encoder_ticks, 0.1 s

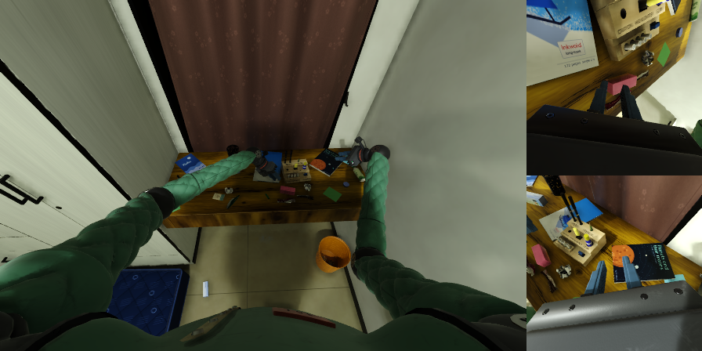R joints 24 11 19 78 49 -79 -76, 904 -432 183, 58 54 -61, 76 -62 18, 29. L joints 49 16 -69 64 88 -60 3, 836 -86 79, -11 -61 -78, -42 -69 59, 24. Torso joints 916. Base. Camera 145 -3 911, 65 -1 -76, -1 -100 0
2317,2177,2266,2934,2609,1151,1178,29,2606,2231,1262,2772,3047,1364,2087,24,916,0,0,2048

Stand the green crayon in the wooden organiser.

2317,2177,2266,2934,2609,1151,1178,29,2614,2226,1259,2753,3061,1316,2166,24,916,0,0,2048
